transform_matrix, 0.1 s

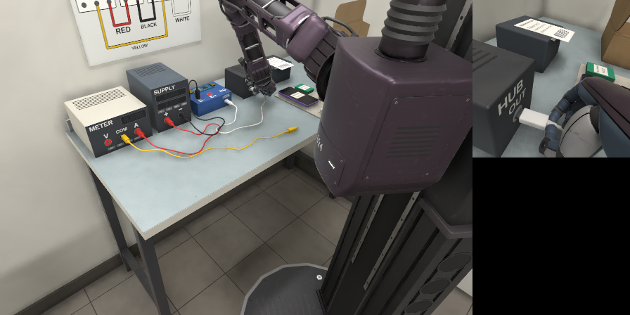R 124 -622 807, 27 -40 -88, -83 -56 0, 0, tips 14 33 88, 16 47 91, 5 36 57, -8 33 51, -18 33 46. Base. Camera 329 397 1322, -10 -78 -62, -99 11 2
matrix: 0.488 -0.830 0.269 0.124 -0.727 -0.558 -0.400 -0.622 0.482 0.000 -0.876 0.807; gripper: 0.000; thumb: 0.014 0.033 0.088; index: 0.016 0.047 0.091; middle: 0.005 0.036 0.057; ring: -0.008 0.033 0.051; little: -0.018 0.033 0.046
base: 0.000 0.000 0.000

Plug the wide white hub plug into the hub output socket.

matrix: 0.493 -0.827 0.271 0.128 -0.723 -0.562 -0.402 -0.626 0.485 0.002 -0.875 0.808; thumb: 0.015 0.034 0.089; index: 0.016 0.043 0.090; middle: 0.005 0.036 0.054; ring: -0.008 0.033 0.049; little: -0.018 0.033 0.044
base: 0.000 0.000 0.001
